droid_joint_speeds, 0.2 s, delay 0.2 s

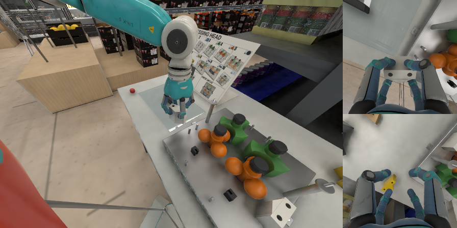R joints 42 70 -55 115 74 -82 1, 382 -339 1014, -1 1 -100, 63 78 0, 54, tips 0 -34 123, 34 0 123, 0 34 123, -34 0 123. L joints 64 42 -85 101 -111 71 30, 402 162 941, 1 -1 -100, 70 -71 1, 32, tips 0 21 122, 21 0 122, 0 -24 123, -25 0 122. Torso joints 621. Base. Head 30 46. Camera 146 40 1216, 60 35 -72, 50 -87 0

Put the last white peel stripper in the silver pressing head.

[0.00, 0.00, 0.00, 0.00, 0.00, 0.00, 0.00, 0.58, 0.000, 0.000, 0.000, 0.000, 0.000, 0.000, 0.000, 0.000, 0.000, 0.000, 0.000, 0.000, -0.06, -0.28, 0.21, -0.18, -0.06, 0.21, 1.42, 0.86, 0.000, 0.000, 0.000, 0.000, 0.000, 0.000, 0.000, 0.000, 0.000, 0.000, 0.000, 0.000, 0.000, 0.000, 0.000, 0.00, 0.00, 0.00]
